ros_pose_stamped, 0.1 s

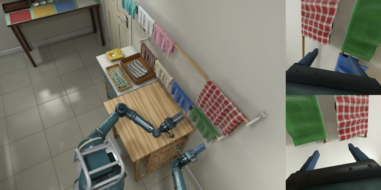R 658 -136 329, 91 -1 41, -40 3 91, 94. L 661 106 346, 91 -1 42, 42 0 -91, 95. Base. Camera 66 -329 1510, 31 50 -81, 87 -49 3
right_pose: {position: {x: 0.6576, y: -0.1360, z: 0.3291}, orientation: {x: 0.385, y: 0.386, z: 0.582, w: 0.603}}
right_gripper: {position: 0.0939}
left_pose: {position: {x: 0.6614, y: 0.1060, z: 0.3460}, orientation: {x: -0.377, y: 0.386, z: -0.598, w: 0.593}}
left_gripper: {position: 0.0945}
base: {forward: 0.0000, left: 0.0000, turn_left: 0.000}

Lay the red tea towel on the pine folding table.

right_pose: {position: {x: 0.6676, y: -0.1381, z: 0.3514}, orientation: {x: 0.333, y: 0.337, z: 0.614, w: 0.631}}
right_gripper: {position: 0.0979}
left_pose: {position: {x: 0.6704, y: 0.1060, z: 0.3683}, orientation: {x: -0.326, y: 0.335, z: -0.627, w: 0.623}}
left_gripper: {position: 0.0975}
base: {forward: 0.0000, left: -0.0002, turn_left: 0.000}
